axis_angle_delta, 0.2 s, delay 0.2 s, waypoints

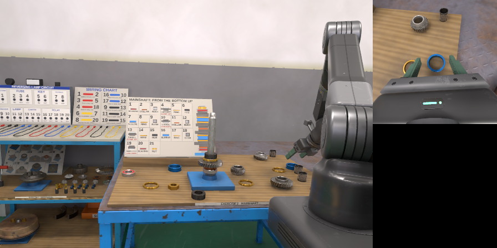R 698 -223 77, 69 19 -70, 27 -96 0, 73. Base. Camera -460 409 403, 98 -10 -16, -10 -99 3

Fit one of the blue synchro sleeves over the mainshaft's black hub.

position: 0.7 0.1 -1.9; rotation: -0.45 -0.38 0.81 0.5
base: 0.0 0.0 0.0
